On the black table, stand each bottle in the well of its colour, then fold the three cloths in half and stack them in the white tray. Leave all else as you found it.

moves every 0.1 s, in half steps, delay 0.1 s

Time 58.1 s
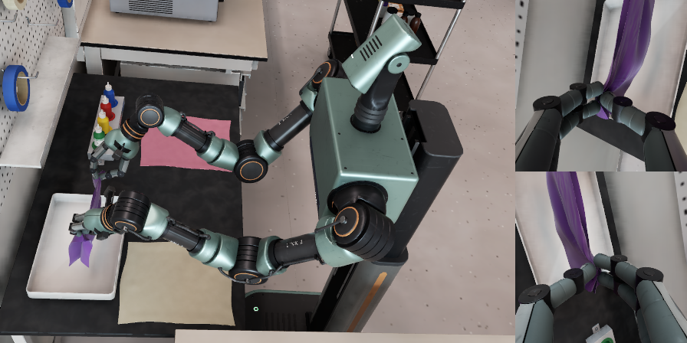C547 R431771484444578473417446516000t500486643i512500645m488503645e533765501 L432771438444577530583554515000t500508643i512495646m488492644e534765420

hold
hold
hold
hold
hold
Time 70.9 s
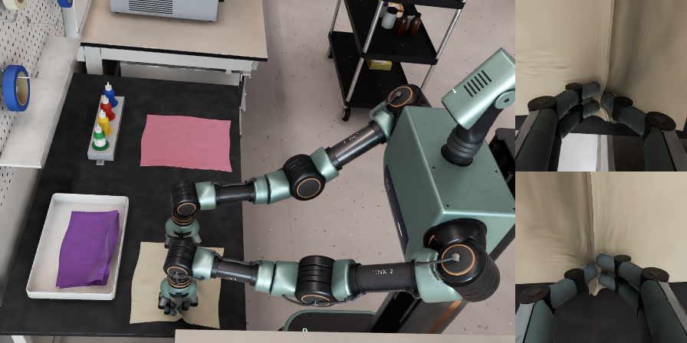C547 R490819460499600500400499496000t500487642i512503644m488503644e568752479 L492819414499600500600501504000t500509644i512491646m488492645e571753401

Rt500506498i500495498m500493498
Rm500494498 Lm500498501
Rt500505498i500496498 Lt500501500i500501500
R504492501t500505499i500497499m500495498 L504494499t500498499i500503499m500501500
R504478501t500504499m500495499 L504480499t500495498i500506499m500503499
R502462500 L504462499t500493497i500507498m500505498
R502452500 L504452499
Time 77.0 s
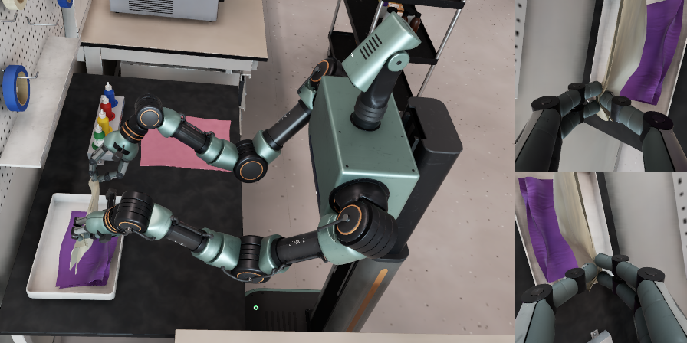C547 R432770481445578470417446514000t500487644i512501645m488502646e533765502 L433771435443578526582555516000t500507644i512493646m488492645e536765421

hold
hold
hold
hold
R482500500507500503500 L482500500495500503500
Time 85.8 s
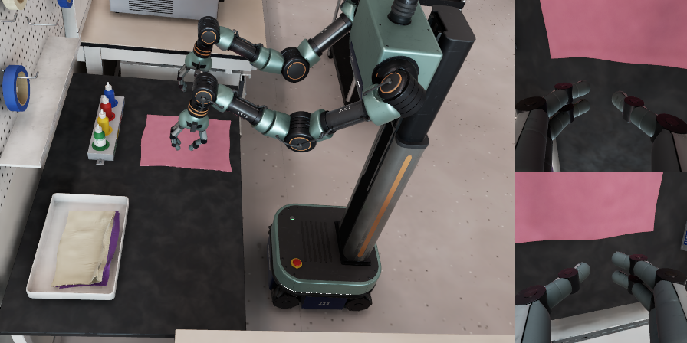C547 R484790607480598498402480497024t500479645i512520647m488520647e570761616 L486790537480598502598520503024t500521645i512480647m488480646e572761533

hold
R504518493501500496500t500493500i500508500m500508500 L503518514499500496500t500508500i500492500m500492500
R502542483502500491500t500484500i500516500m500516500 L504542524500500490500t500517500i500484500m500484500
R502566473501500487500t500481500i500519500m500519500 L503566536499500486500t500519500i500482500m500481500
R501578469502500483500t500487500 L502578545498500484500t500513500i500487500
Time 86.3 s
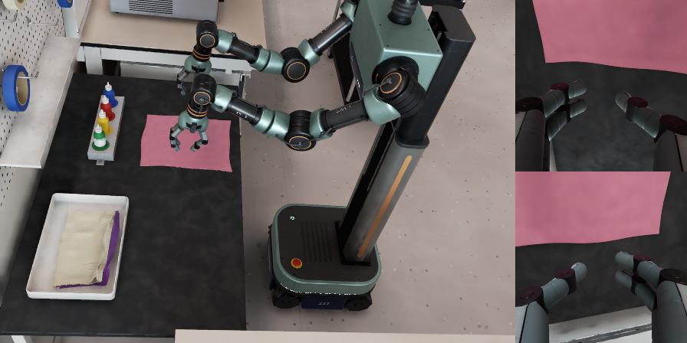C547 R485795606483599498401483497037t500472646i512527647m488526647e570760615 L486795540484599502599516503038t500528645i512473647m488473647e572760534

R502584467502500481500 L503584549498500482500m500493500
R503576470502502483500 L504576544498500484500
R505558478502502489500 L505556530500500490500
R505536486 L506536517501500496500
R505524495 L504524507
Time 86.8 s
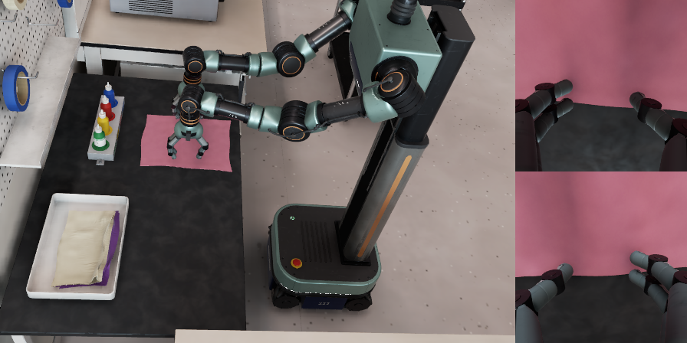C547 R485815598498600500400498498063t500459646i512540647m488540647e565754614 L487815551498600500600502502064t500541645i512461647m488460647e567754537

R504518499 L503518503500500500500
R502510501500500498500 L504510499
hold
hold
hold
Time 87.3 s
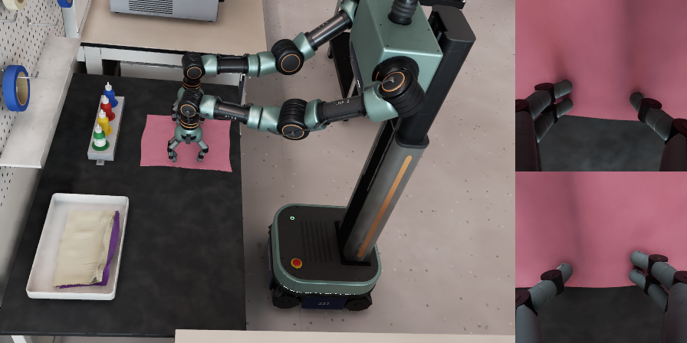C547 R485819598499600500400499497064t500459645i512540647m488540647e563753615 L487819552498600500600502503064t500541645i512460647m488460647e566753537

R504502501t500508500i500492500m500492500 L504502499t500492500i500508500m500508500
R506502501t500512500i500488500m500488500 L506502499t500488500i500512500m500512500
Rt500512500i500488500 Lt500488500i500512500m500512500
Rt500512500i500488500m500488500 Lt500488500i500512500m500512500
Ri500488500m500487500 Lt500488500i500513500m500512500
Rt500499500i500488500m500487500 Lt500487500i500513500m500513500
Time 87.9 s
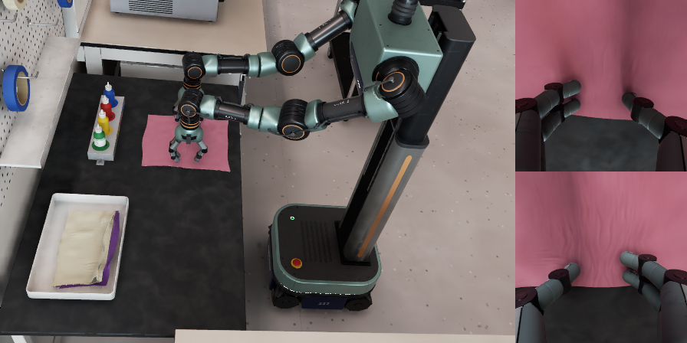C547 R485818598499600500400499497043t500469646i512527647m488531647e564753614 L487818552498600500600502503043t500531646i512471647m488470647e566753537

Ri500488500m500486499 Lt500487500i500513500m500513500
R506504501500500500500t500505499i500499500m500496499 Lt500493500i500503499m500506500
Rt500514497i500497498m500493497 Lt500493497i500510497m500506498
Rt500520495i500493496m500489496 Lt500487494i500516495m500510496
Rt500519494i500491496m500487496 Lt500484493i500518495m500514495
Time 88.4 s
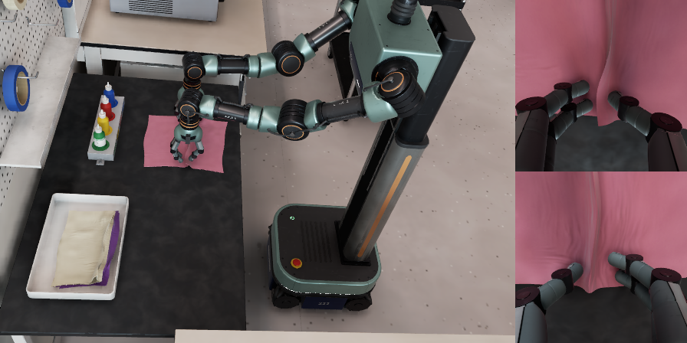C547 R485818598498600500400498497029t500474645i512516646m488523647e564754614 L487818552498600500600502503017t500516645i512480647m488483647e566753537

Rt500513496i500491497m500489497 Lt500489495i500511496
Rt500507498i500494499m500491498 Lt500492497i500508497
R502498501t500505499i500494499m500493498 Lm500506498
Rt500505499m500494499
Ri500494499m500494499 Li500507498
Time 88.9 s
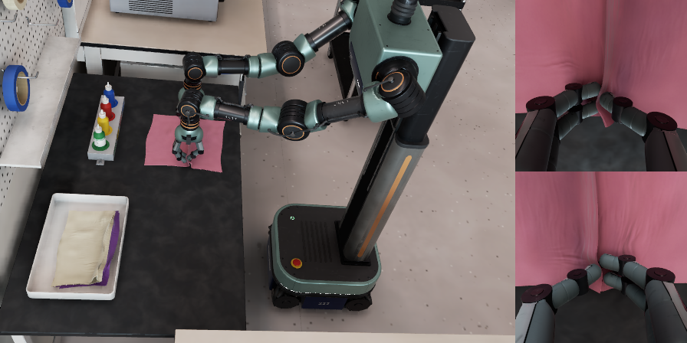C547 R486819598499600500400499497000t500492641i512506643m488510643e564754614 L487819552499600500600501503000t500507642i512492644m488492644e566753537

R502496501 L502496500t500494497i500506498m500506498
R502484501t500504499i500495499m500496499 L504484499t500495498i500505499m500505499
R502468501t500503500i500496499 L504468499t500496499i500504499m500504499
R502454500m500498500 L502454500
R504452499 L502450500
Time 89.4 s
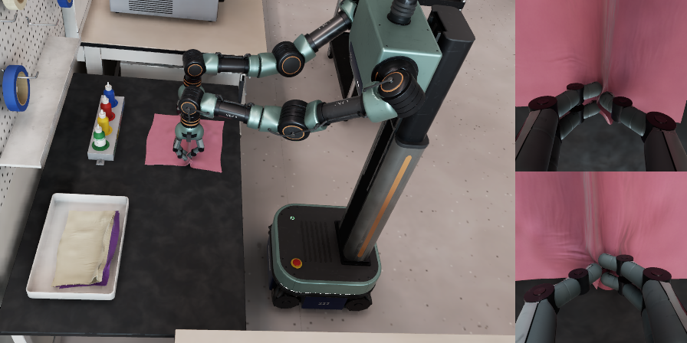C547 R486815598499600500400499498000t500492642i512505644m488507644e565754614 L487815552499600500600501502000t500507643i512493645m488493644e567754537

R504454499i500496499 L502454500m500502500
R502460501 L502460500
R500476502 L502476500t500497499i500503499
hold
hold
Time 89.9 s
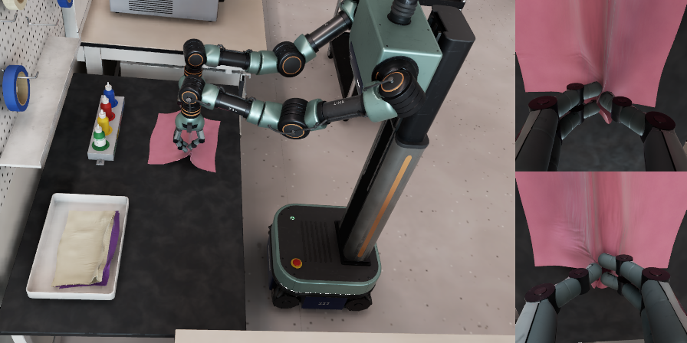C547 R486806598499600500400499497000t500492642i512505645m488506644e565754613 L487806552499600500600501502000t500507643i512493645m488493645e567753538

Rt500503500 Lt500496499i500504499m500503499
hold
R504496499m500498500 L504496499
R504484501495500505500t500503499 L504484499505498505500
R502470501493500512500i500495499m500497500 L503470497511498512500m500504499
R503454503488500517500 L503454497519498518500
R502442501484498520500t500504498i500494498m500497499 L503444497524498521500
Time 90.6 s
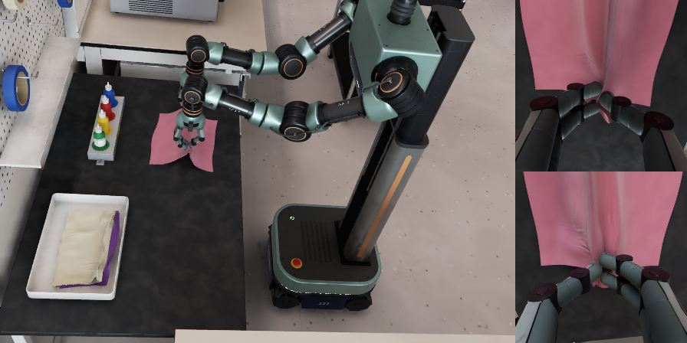C547 R485802598493600496400493498000t500492643i512505646m488506645e567756613 L487802552493600505600507504000t500507644i512493645m488493645e569756538

R500440502483500523500 L501440496522498524500t500495498
R498440500483500525500m500497499 L497438497520496524500i500505498
R494442501485500524500 L493442497516496525500
R488444501486502526500 L487444499514496525500
R480446501486504528500 L481446498513494528500
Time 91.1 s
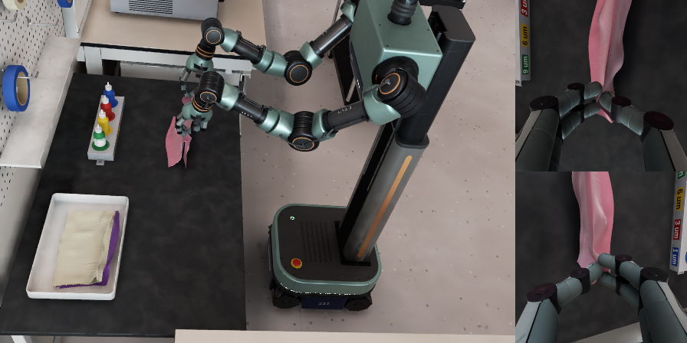C547 R484787598472594482404472500000t500492643i512505646m488505645e573762614 L485787551471593522596527509000t500507644i512493645m488493646e575763536

R475446500486504528500 L475446498511492530500
R473450500488504528500 L473450498511492528500
R471454501490506527500 L471454499510494526500
R475462500491504523500 L475462500508494523500
R484472500494502518500 L483472498506496517500
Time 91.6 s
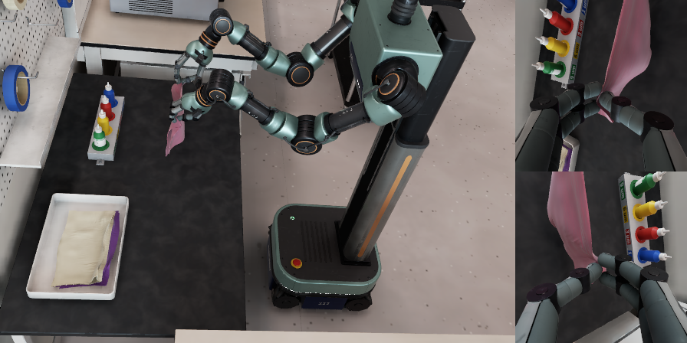C547 R476774597449582474414450508000t500492643i512505646m488505645e575765616 L478774551448581529586548519000t500507644i512493645m488493646e577765535

R492484500496502511500 L494484499505498511500
R500492500 L500494500
hold
hold
hold
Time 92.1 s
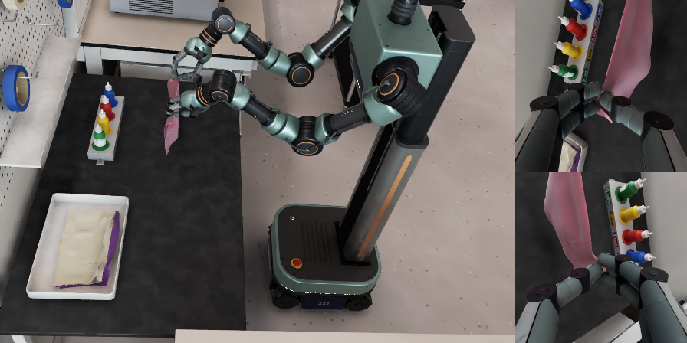C547 R474771597444578473418444510000t500492643i512505646m488505645e576765616 L476771551443576530582553521000t500507644i512493645m488493646e578766534

hold
R502500500
R501500498
hold
R502498500
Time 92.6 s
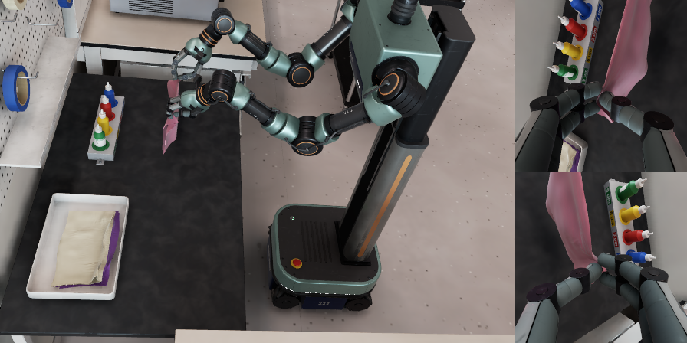C547 R474771597444578473417445510000t500492643i512505646m488505645e576765616 L476771551443576530582553521000t500507644i512493645m488493646e578766534

hold
hold
B500501500
B502505500
B505512500
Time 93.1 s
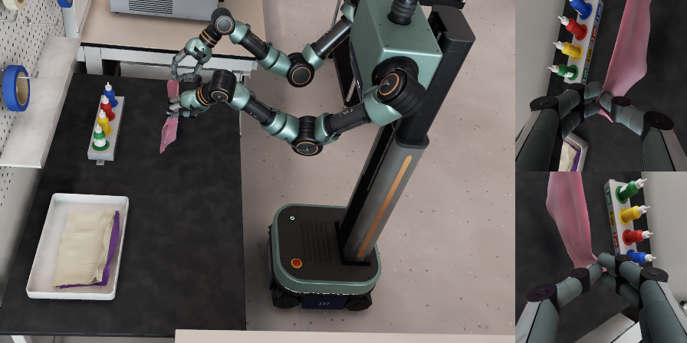C547 R474771597444578472417445510000t500492643i512505646m488505645e576765616 L476771551443576530582553521000t500507644i512493645m488493646e578766534

B509521500
L501500494500500500500 B512530501
L500500490 B515537501
B517543501
B520549500
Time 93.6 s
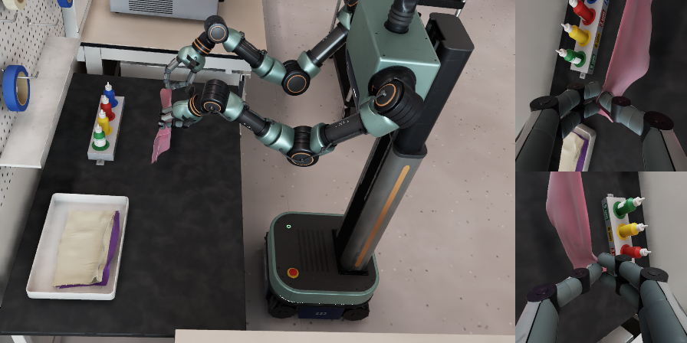C547 R468771583444578472417445510000t500492643i512505646m488505645e571765603 L470771536443577529582553521000t500507644i512493645m488493646e574766522

B522554500
B525560501
B525563501
B527566501
B527566501
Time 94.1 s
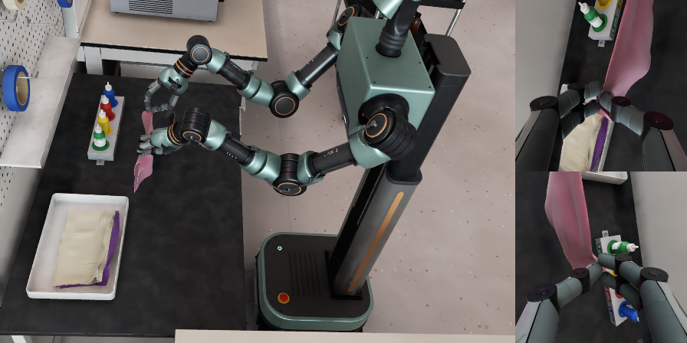C547 R456772552444578472417445510000t500492643i512505646m488505645e560765574 L459771505443577529582553521000t500507644i512493645m488493646e563766492

B527567501
B527567501
B526564501
B525561501
B524559501
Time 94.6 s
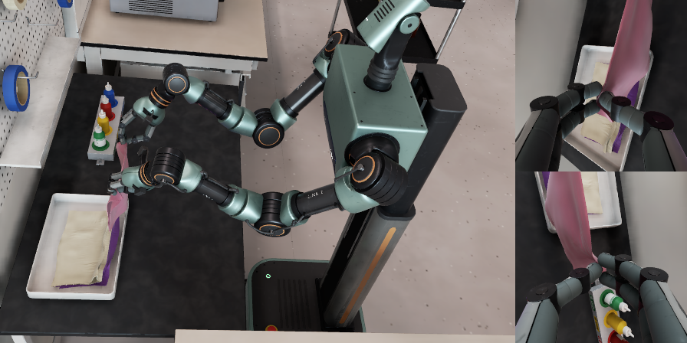C547 R443771515444578472417445510000t500492643i512505646m488505645e546765539 L446771469443576529582553522000t500507644i512493645m488493646e550766457

B522554501
B519548501
B516540500
B513533500
B511527500
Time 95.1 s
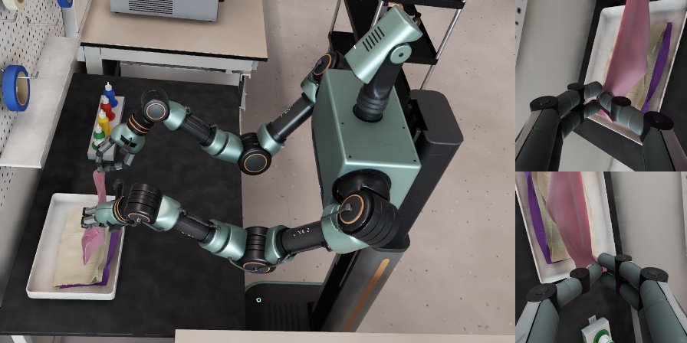C547 R434771489444578472417445509000t500492643i512505646m488505645e536765511 L436771442443576529582553522000t500507644i512493645m488493646e540766430

B507518500
B504509500
hold
hold
hold
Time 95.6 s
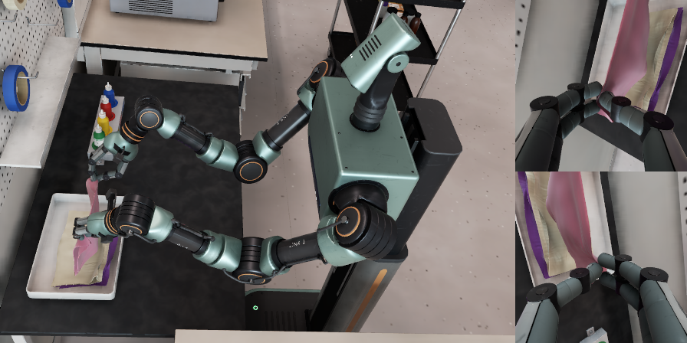C547 R431771482444578472417445509000t500492643i512505646m488505645e533765502 L434771436442576529582553522000t500507644i512493645m488493646e537766421

hold
hold
hold
hold
hold
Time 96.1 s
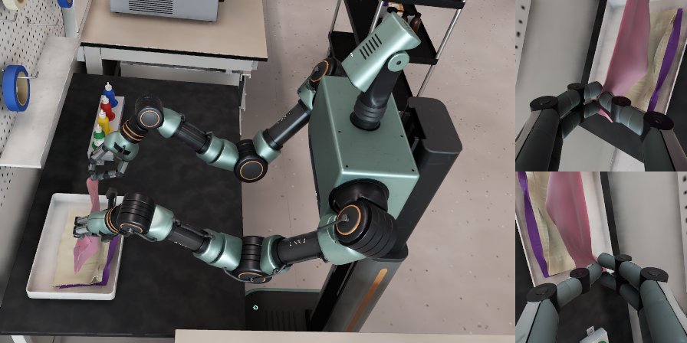C547 R431771483444578472417445509000t500492643i512505646m488505645e533765503 L434771436442576529582553522000t500507644i512493645m488493646e537766421

hold
hold
hold
hold
R500498500 L500498500
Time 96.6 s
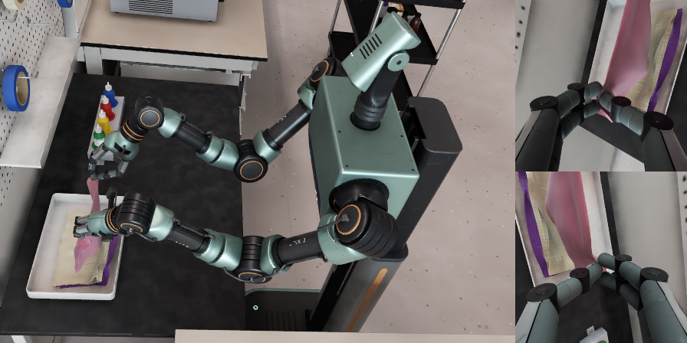C547 R431771483444578472417445509000t500492643i512505646m488505645e533765503 L434771436442576529582553522000t500507644i512493645m488493646e537766421

R485500497505500503500 L484500500495500503500
R464500496512502505500 L463500499489500505500
R443502495516502508500 L440504498479500507500
R431504494521502511500 L427504497471500509500
R422504494522502513500 L421506498468498512500
